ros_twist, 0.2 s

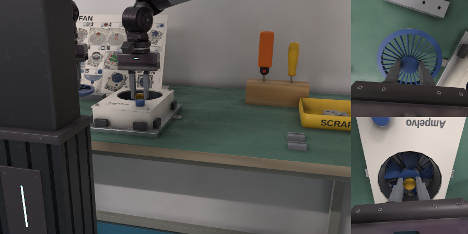R 323 -43 62, 0 0 -100, -10 99 0, 25. L 324 177 77, 0 0 -100, 18 -98 0, 37. Base. Camera -676 -403 337, 92 24 -31, 25 -97 0

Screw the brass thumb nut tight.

right_twist: {linear: {x: 0.003, y: 0.001, z: -0.004}, angular: {x: 0.00, y: 0.01, z: -0.02}}
right_gripper: {position: 0.050}
left_twist: {linear: {x: -0.001, y: -0.002, z: 0.001}, angular: {x: 0.00, y: 0.00, z: 0.00}}
left_gripper: {position: 0.027}
cmd_vel: {linear: {x: 0.000, y: 0.000}, angular: {z: 0.00}}
